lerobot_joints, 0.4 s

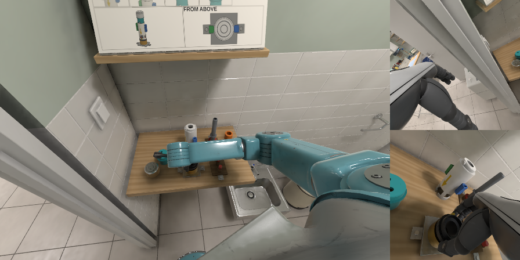R joints 51 31 -74 108 19 -113 117, 439 -189 59, 0 0 -100, 59 -80 0, 56, tips 15 8 124, 21 80 125, 4 79 125. L joints 133 72 -60 131 111 -113 63, 284 293 508, 0 0 -100, -100 0 0, 96, tips 15 12 123, 21 -106 124, 4 -106 125. Torso joints 345. Base. Head -28 45. Camera 127 -38 604, 62 -33 -71, -47 -88 0
{"right_j1.pos": 50.9, "right_j2.pos": 30.7, "right_j3.pos": -74.1, "right_j4.pos": 108.4, "right_j5.pos": 19.3, "right_j6.pos": -112.6, "right_j7.pos": 117.4, "right_grip.pos": 59, "right_thumb_x.pos": 15.3, "right_thumb_y.pos": 8.3, "right_thumb_z.pos": 124.2, "right_index_x.pos": 21.1, "right_index_y.pos": 80.3, "right_index_z.pos": 125.3, "right_middle_x.pos": 3.8, "right_middle_y.pos": 78.9, "right_middle_z.pos": 124.9, "left_j1.pos": 132.7, "left_j2.pos": 72.2, "left_j3.pos": -59.5, "left_j4.pos": 130.7, "left_j5.pos": 111.0, "left_j6.pos": -112.7, "left_j7.pos": 62.7, "left_grip.pos": 100, "left_thumb_x.pos": 15.2, "left_thumb_y.pos": 12.0, "left_thumb_z.pos": 123.1, "left_index_x.pos": 21.2, "left_index_y.pos": -105.7, "left_index_z.pos": 124.2, "left_middle_x.pos": 4.1, "left_middle_y.pos": -106.2, "left_middle_z.pos": 125.3, "t1.pos": 345.4, "forward.pos": 0.0, "left.pos": 0.0, "turn_left.pos": 0.0, "pan.pos": -28.3, "tilt.pos": 45.2}

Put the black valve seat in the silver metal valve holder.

{"right_j1.pos": 54.8, "right_j2.pos": 44.8, "right_j3.pos": -82.4, "right_j4.pos": 118.5, "right_j5.pos": 17.6, "right_j6.pos": -85.0, "right_j7.pos": 91.8, "right_grip.pos": 74, "right_thumb_x.pos": 15.3, "right_thumb_y.pos": 1.8, "right_thumb_z.pos": 124.2, "right_index_x.pos": 21.2, "right_index_y.pos": 87.9, "right_index_z.pos": 125.2, "right_middle_x.pos": 3.7, "right_middle_y.pos": 88.4, "right_middle_z.pos": 124.9, "left_j1.pos": 132.6, "left_j2.pos": 72.3, "left_j3.pos": -59.5, "left_j4.pos": 130.7, "left_j5.pos": 111.0, "left_j6.pos": -112.6, "left_j7.pos": 62.6, "left_grip.pos": 100, "left_thumb_x.pos": 15.2, "left_thumb_y.pos": 12.0, "left_thumb_z.pos": 123.1, "left_index_x.pos": 21.2, "left_index_y.pos": -105.7, "left_index_z.pos": 124.2, "left_middle_x.pos": 4.1, "left_middle_y.pos": -106.2, "left_middle_z.pos": 125.3, "t1.pos": 345.5, "forward.pos": -0.2, "left.pos": 0.1, "turn_left.pos": 0.0, "pan.pos": -28.2, "tilt.pos": 45.1}
